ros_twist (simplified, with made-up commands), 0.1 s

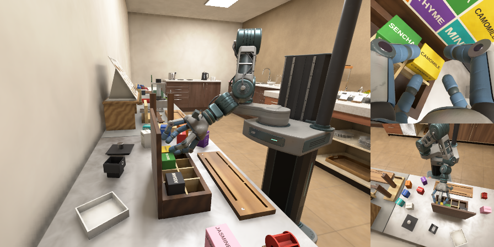R 592 -55 108, 78 -25 -57, -30 -96 1, 58, tips 0 -39 157, 38 0 157, 0 39 158, -38 0 157. Camera 870 507 376, -49 -82 -28, -86 51 2

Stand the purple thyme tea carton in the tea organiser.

twist: {linear: {x: -0.007, y: -0.005, z: 0.100}, angular: {x: 0.00, y: 0.00, z: 0.13}}
gripper: {position: 0.058}
thumb: {thumb_x: 0.000, thumb_y: 0.000, thumb_z: 0.000}
index: {index_x: 0.000, index_y: 0.000, index_z: 0.000}
middle: {middle_x: 0.000, middle_y: 0.000, middle_z: 0.000}
ring: {ring_x: 0.000, ring_y: 0.000, ring_z: 0.000}
